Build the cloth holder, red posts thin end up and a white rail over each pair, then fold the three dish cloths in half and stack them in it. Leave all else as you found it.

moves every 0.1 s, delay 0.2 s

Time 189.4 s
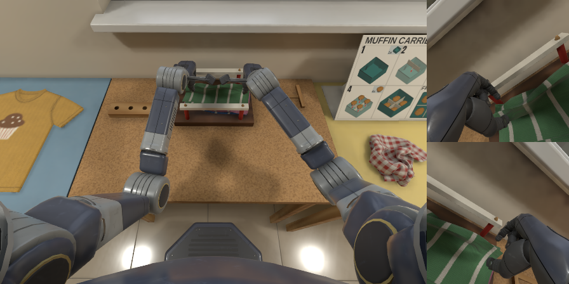C560 R532636388497596529509471595025t515519625i515575626m506544570r490541563l478539558e577614285 L483636391507596529495529404024t515480624i515426625m506457572r490460565l478461556e461621280 E500560

R499502501503500499500r500499501 L500502502503500500500l500500502
R500501501503500500500r500499501 L500502501503500500500l500500502
R500497499 L500498498
R500492496e504497502 L500492495500500500500
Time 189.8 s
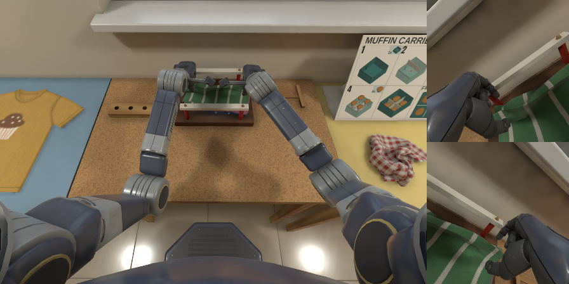C560 R532637389498594533508467594029t515516625i515577626m506544574r490541565l478539559e576615284 L483637393507594532495533406028t515483624i515423625m506457574r490460566l478461558e461621278 E500560

R500483489496500500500 L499482490496500500500
R499474483492500501500 L499474484492500500500
R498470478488500501500 L498470478488501501500
R498471474484499501500 L497471473484501501500
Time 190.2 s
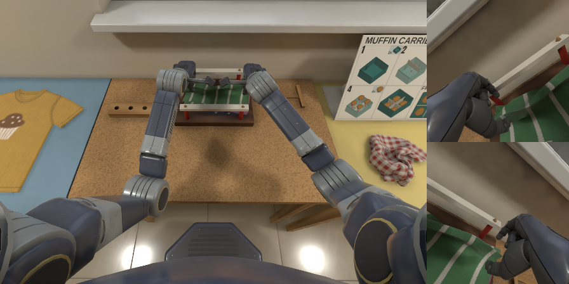C560 R532634387497595532509469595029t515516625i515577626m506544574r490540566l478539560e577614285 L483634391507595531495531405028t515483624i515423625m506457574r490460566l478461560e461621279 E500560

R501474467484498501500 L492474466485500501500
R505478461487498501500 L487478460487500501500
R510484457492498500500e511502492 L483484455491499501500
R513489455496498500500e512508483 L480489453
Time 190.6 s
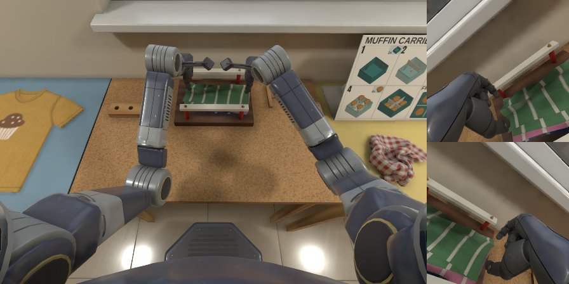C560 R532621373495599509507491599029t515516625i515577626m506544574r490540566l478539560e580609289 L480621376506599509494510401028t515483624i515423625m506457574r490460566l478461560e463618283 E500560

R514493455497498500500e510512478 L478493452498499500500
R514494456498498500500e508512477 L477494452497498500500
R514494456498498500500 L478494453497498500500
R514493456498498500500 L478494453498498500500
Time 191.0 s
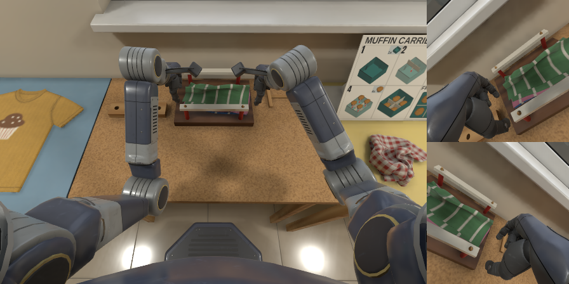C560 R538616354495600504504497600029t515516625i515577626m506544574r490540566l478539560e584614280 L472616356506600504496504400028t515483624i515423625m506457574r490460566l478461560e459623275 E500560

R514494458498498500500 L478494455498498500500
R513495461498498500500 L480494458
R509496470498499499500 L485496468498499501500
R506497481 L490497480
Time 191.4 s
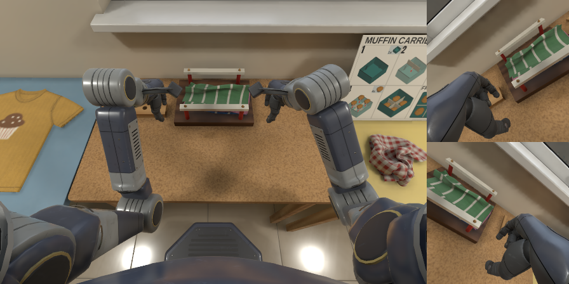C560 R543614337494600502502498600029t515516625i515577626m506544574r490540566l478539560e585618272 L463614338506600502499502400028t515483624i515423625m506457574r490460566l478461560e457626269 E500560

R503499491499500500500 L495499491
hold
hold
L500499499
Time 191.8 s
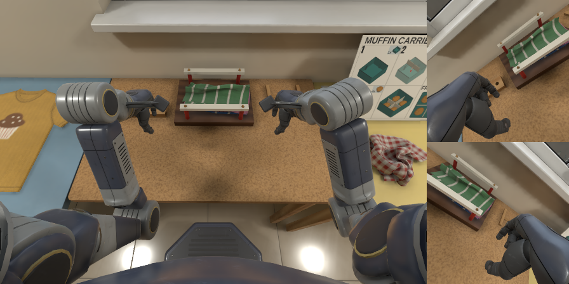C560 R547612328495600500501500600029t515516625i515577626m506544574r490540566l478539560e585621267 L459612329505600500500500400028t515483624i515423625m506457574r490460566l478461560e456628266 E500560

hold
hold
hold
hold
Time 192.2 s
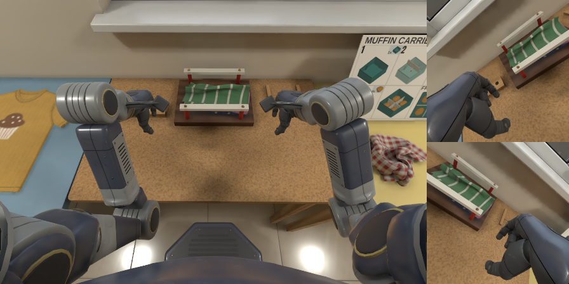C560 R547612328495600500501500600029t515516625i515577626m506544574r490540566l478539560e585621267 L459612329505600500500500400028t515483624i515423625m506457574r490460566l478461560e456628266 E500560

hold
hold
hold
hold
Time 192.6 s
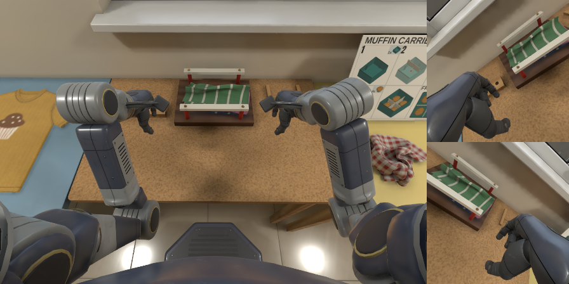C560 R547612328495600500501500600029t515516625i515577626m506544574r490540566l478539560e585621267 L459612329505600500500500400028t515483624i515423625m506457574r490460566l478461560e456628266 E500560

hold
hold
hold
hold
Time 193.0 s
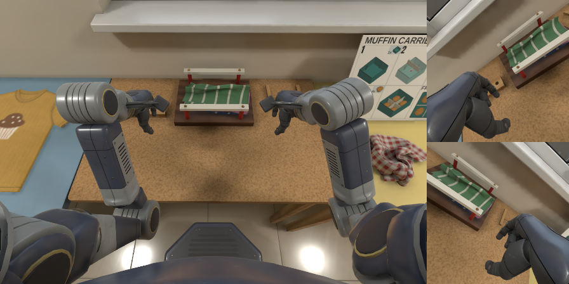C560 R547612328495600500501500600029t515516625i515577626m506544574r490540566l478539560e585621267 L459612329505600500500500400028t515483624i515423625m506457574r490460566l478461560e456628266 E500560

done
